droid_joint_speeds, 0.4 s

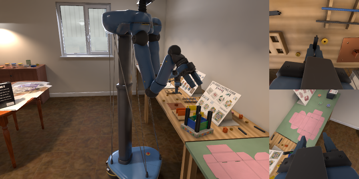R joints 30 15 143 0 -112 0, 463 -437 1257, 61 -35 -71, -50 -87 0, 60. L joints 55 3 90 0 -92 -43, 299 525 875, 1 1 -100, 20 -98 0, 11. Torso joints 815. Base. Camera 429 -1400 1523, -29 90 -31, 95 31 1

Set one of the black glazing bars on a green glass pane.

[0.00, 0.00, 0.00, 0.00, 0.00, 0.00, 0.36, -0.65, -0.38, 0.68, 0.00, -0.26, 0.89, 1.00, 0.000, 0.000, 0.000, 0.000]
